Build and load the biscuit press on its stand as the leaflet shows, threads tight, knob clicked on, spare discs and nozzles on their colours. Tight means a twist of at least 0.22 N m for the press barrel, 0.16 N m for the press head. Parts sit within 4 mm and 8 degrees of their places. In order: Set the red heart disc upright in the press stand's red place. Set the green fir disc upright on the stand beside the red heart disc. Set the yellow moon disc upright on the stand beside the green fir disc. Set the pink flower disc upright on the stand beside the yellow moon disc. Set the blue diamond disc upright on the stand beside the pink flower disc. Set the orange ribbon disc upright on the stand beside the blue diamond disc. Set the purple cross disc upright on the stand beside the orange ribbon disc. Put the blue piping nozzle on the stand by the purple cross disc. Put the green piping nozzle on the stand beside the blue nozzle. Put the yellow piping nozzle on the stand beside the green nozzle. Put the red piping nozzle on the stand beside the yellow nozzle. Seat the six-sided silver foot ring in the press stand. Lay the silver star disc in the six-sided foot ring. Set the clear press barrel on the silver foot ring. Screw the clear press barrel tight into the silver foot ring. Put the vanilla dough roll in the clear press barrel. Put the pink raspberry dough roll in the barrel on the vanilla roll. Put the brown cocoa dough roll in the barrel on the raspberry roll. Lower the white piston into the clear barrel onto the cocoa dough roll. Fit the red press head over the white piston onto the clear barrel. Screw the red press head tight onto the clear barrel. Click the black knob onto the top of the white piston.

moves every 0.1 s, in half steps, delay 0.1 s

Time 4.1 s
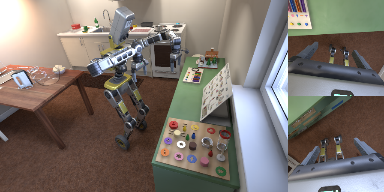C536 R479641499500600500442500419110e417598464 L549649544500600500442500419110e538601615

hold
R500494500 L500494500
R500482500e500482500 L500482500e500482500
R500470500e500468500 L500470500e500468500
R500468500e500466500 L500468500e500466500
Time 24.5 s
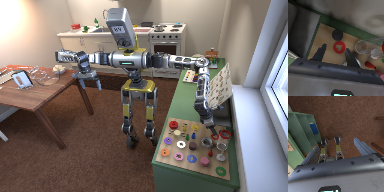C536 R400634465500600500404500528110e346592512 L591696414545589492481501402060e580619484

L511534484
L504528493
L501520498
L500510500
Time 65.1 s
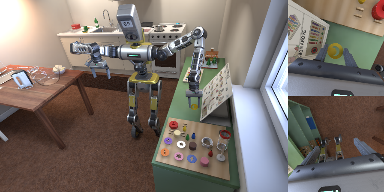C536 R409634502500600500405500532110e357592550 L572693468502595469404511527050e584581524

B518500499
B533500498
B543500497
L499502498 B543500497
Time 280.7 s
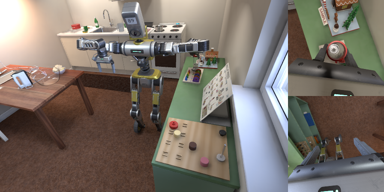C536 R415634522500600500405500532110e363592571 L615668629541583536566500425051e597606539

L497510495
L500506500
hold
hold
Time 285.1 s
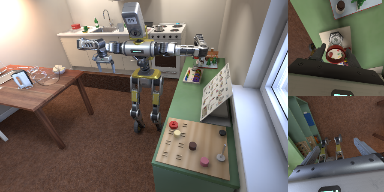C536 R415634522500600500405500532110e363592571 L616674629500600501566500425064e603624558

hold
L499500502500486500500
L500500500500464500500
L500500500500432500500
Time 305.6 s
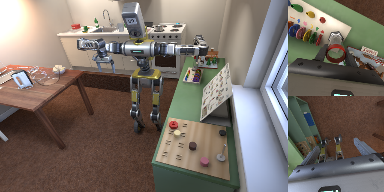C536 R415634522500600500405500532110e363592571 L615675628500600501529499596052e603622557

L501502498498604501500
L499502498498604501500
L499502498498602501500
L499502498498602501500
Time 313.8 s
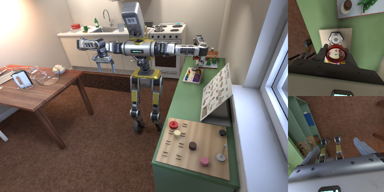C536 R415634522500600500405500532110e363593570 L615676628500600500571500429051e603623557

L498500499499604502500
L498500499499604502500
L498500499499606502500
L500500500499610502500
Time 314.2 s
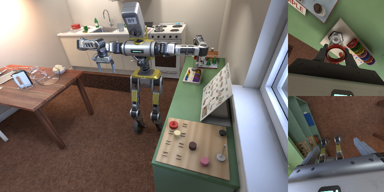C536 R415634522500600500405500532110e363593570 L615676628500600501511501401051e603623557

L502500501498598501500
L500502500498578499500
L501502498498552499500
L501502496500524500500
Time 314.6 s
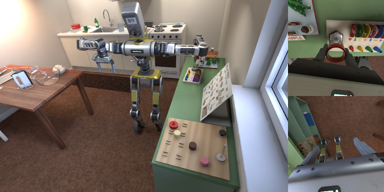C536 R415634522500600500405500532110e363593570 L615676629499600500439500421051e603623557

hold
hold
L501502498498506499513
hold
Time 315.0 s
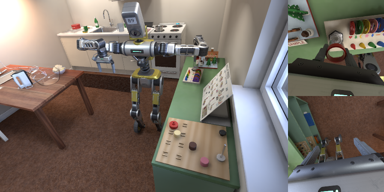C536 R415634522500600500405500532110e363593570 L615676629499600501433500426051e603622557

L501500498
hold
hold
L500492500
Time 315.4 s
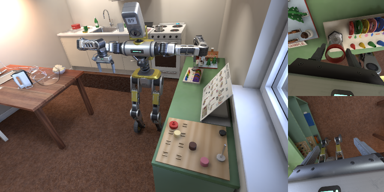C536 R415634522500600500405500532110e363593570 L615676628500600500431500428064e603623557

L500482500
L500460500
L500438500
L497424497
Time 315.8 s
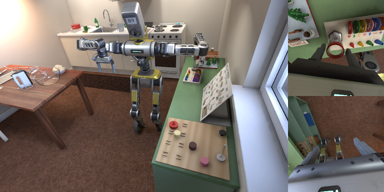C536 R415634522500600500405500532110e363593570 L615670628500600500431500428064e603622557

L488418492500500500495
L473418478
L459422463500500500496
L454438449
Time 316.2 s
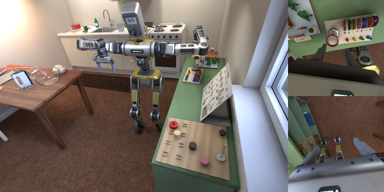C536 R415634522500600500405500532110e363593570 L611653625500600500431500428055e603620557

L457460440499502502500
L465494427499504502500e471454414
L472524417499504502500e453424395
L476538412498504501500e438412392
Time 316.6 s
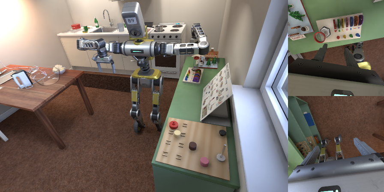C536 R415634522500600500405500532110e363592570 L602647611500600501430500429055e600613544

L479540415499506502500e429416408
L484530435e441442437
L491520460500502500500
L497510482
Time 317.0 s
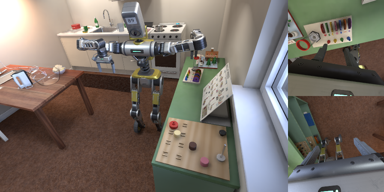C536 R415634522500600500405500532110e363592570 L598654595499600500427500431055e587596525

hold
hold
hold
L500500500 B502500500
B506500500
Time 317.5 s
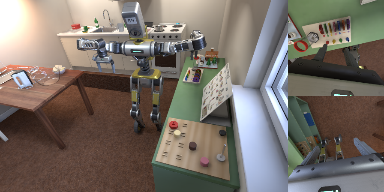C536 R415634522500600500405500532110e363592570 L598655594500600500427500431055e585595523

B512500500
B519500500
B526500500
B532500500
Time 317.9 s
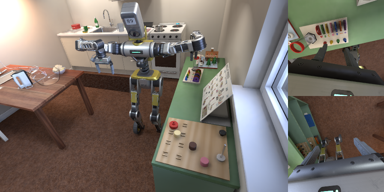C536 R413634518500600500405500532110e361592566 L597655589500600500427500431055e583595518

B537500500
B542500500
B548500500
B553500500
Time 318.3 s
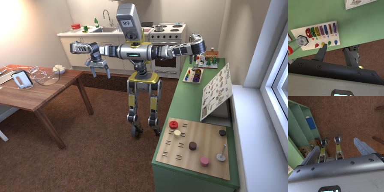C536 R408634503500600500405500532110e356592551 L592655575500600500427500431055e578595504

B557500500
B561500501
B564500501
B567500500
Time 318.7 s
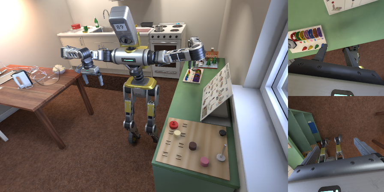C536 R399634476500600500405500532110e348592528 L583655548500600500427500431055e570595481

B570500500
B572500500
B573500500
B573500500
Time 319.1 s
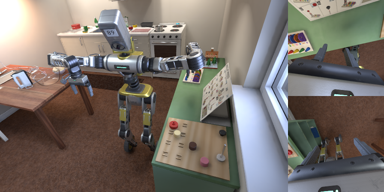C536 R390634447500600500405500532110e339592499 L573655519500600500427500431055e561595452

B573500500
B573500500
B572500501
B571500501
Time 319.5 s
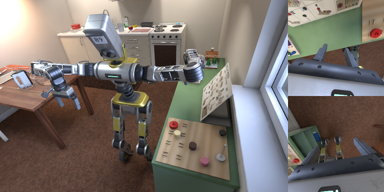C536 R380634417500600500405500532110e329592469 L563655489500600500427500431055e551595422

B569500500
B566500500
B562500500
B558500500
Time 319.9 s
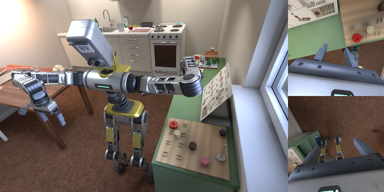C536 R371634392500600500405500532110e319592441 L555655465500600500427500431055e541595394

B554500500
B550500500
B545500500
B539500500
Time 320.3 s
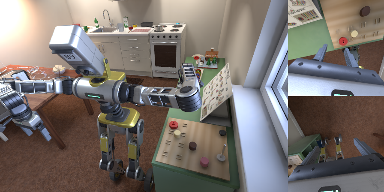C536 R363634367500600500405500532110e312592418 L546655440500600500427500431055e534595371

B533500500
B528500500
B522500500
B515500501
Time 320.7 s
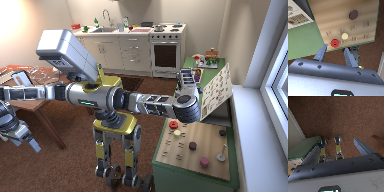C536 R359634354500600500405500532110e307592404 L542655427500600500427500431055e529595357

B508500500
hold
hold
hold
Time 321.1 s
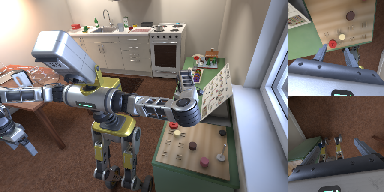C536 R358634351500600500405500532110e305592400 L541655424500600500427500431055e528595353

hold
hold
L495516496e494488498
L490534493500502500500e489476501
L483560487e491480502
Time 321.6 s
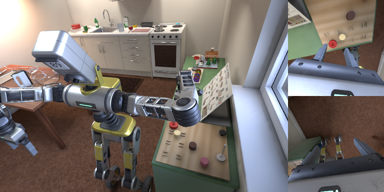C536 R358634352500600500405500532110e306592400 L541656424500600500427500431055e527594353

L478580483500504500500
L476594481
L475596480500504500500
L476582483
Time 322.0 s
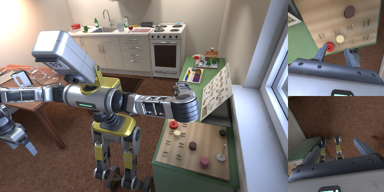C536 R358634351500600500405500532110e306592400 L537670421500600500426500433055e527592354

L481564486501502498500
L488540490
L495518494500502500500
L499506498
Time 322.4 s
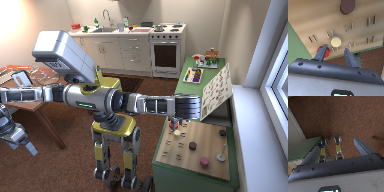C536 R358634351500600500405500532110e306592400 L532687417500600500425500434055e530593357

L500502500
hold
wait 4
L501500502
hold
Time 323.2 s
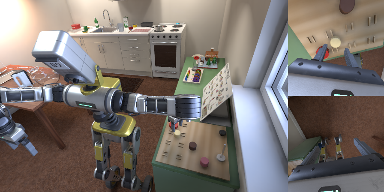C536 R358634351500600500405500532110e306592400 L532688417500600500424500435055e530593357

hold
hold
L500506500
L502516499
L504530499
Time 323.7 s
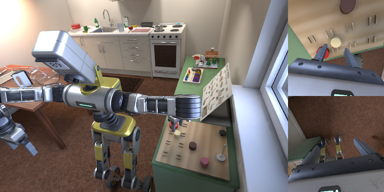C536 R358634351500600500405500532110e306592400 L532688417500600500424500435055e530593357

L504540499
L502542499
L502538501
L500528500
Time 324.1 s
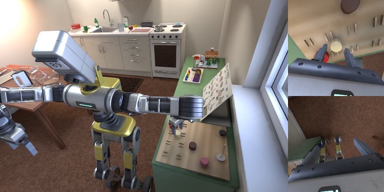C536 R358634352500600500405500532110e306592400 L533696417500600500424500435055e533597360

L500518500
L500510500
L500506500
L500502500
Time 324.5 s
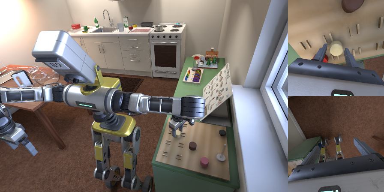C536 R358634351500600500405500532110e306592400 L533701417500600500424500435055e535599362

hold
L500500500500500500497
L500500500500500500496
L500500500500500500497
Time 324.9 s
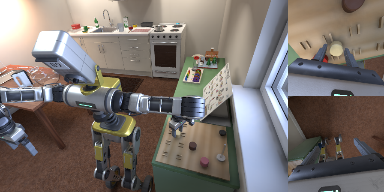C536 R358634351500600500405500532110e306592400 L533701417500600500424500435052e535599362

hold
L500500500500500500497
hold
L500500500500500500497
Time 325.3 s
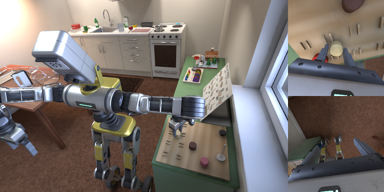C536 R358634351500600500405500532110e306592400 L533701417500600500424500435046e535599362

hold
L500500500500500500497
hold
hold
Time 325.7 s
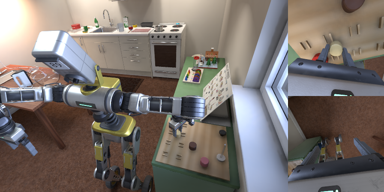C536 R358634351500600500405500532110e306592400 L533701417500600500424500435041e535599362

hold
L500492500500500500497
L500480500500498500496
L502456501500496500508
L504434499500494500500
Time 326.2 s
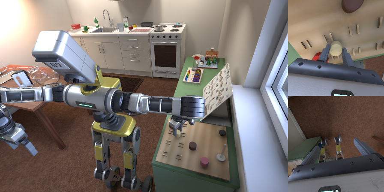C536 R358634352500600500405500532110e306592400 L533700417500600500424500435039e535598362

L507416498500490500508
L507408496500486500500
L508402494500482500500e455474460
L508400494499482502500e457482462
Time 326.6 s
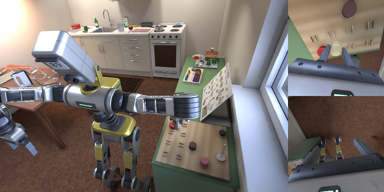C536 R358634351500600500405500532110e306592400 L534685417500600500428500430038e527590355

L507402496499482502500e465488471
L507408496500484500500e471492477
L507430496500488500500
L505456497500492500500
